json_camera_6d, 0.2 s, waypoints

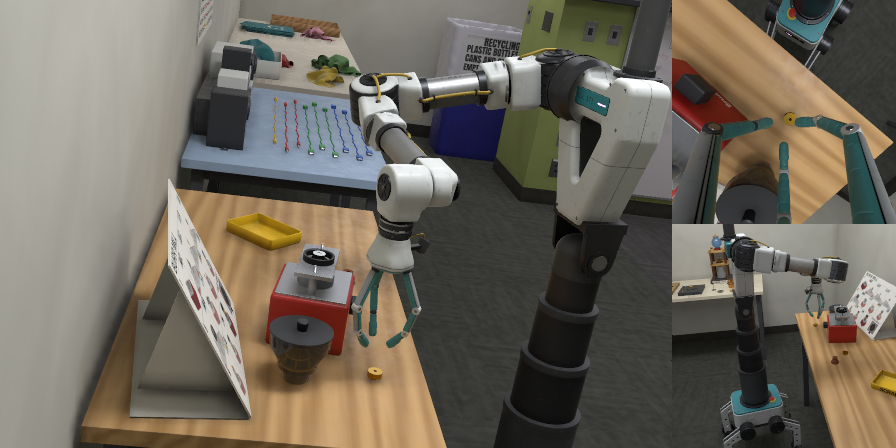R 73 207 1541, -14 93 34, 19 36 -91, 39, tips 0 -26 199, 22 13 199, -23 13 199. Base. Camera 772, 14 -93 -33
{"arm": {"position": [0.073, 0.207, 1.541], "rotation": [0.972, 0.062, 0.227, 0.190, 0.361, -0.913], "gripper": 0.039, "thumb": [0.000, -0.026, 0.199], "index": [0.022, 0.013, 0.199], "middle": [-0.023, 0.013, 0.199]}, "base": [0.000, 0.000, 0.000]}

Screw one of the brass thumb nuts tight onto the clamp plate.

{"arm": {"position": [0.077, 0.242, 1.544], "rotation": [0.896, -0.026, 0.444, 0.422, 0.361, -0.831], "gripper": 0.039, "thumb": [0.000, -0.026, 0.199], "index": [0.023, 0.013, 0.199], "middle": [-0.023, 0.013, 0.199]}, "base": [0.000, 0.000, 0.000]}
